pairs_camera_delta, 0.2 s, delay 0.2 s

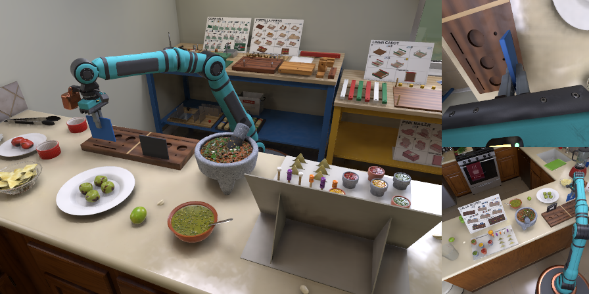R -494 -93 1301, 6 84 53, -37 51 -77, 5. Base. Camera 738, -5 -84 -54

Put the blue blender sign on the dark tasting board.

position x=-11 y=+26 z=+26 rotation rx=+0.2 ry=-0.2 rz=+0.3 grip=-5 | base forward=+0 left=+0 turn_left=+0.0
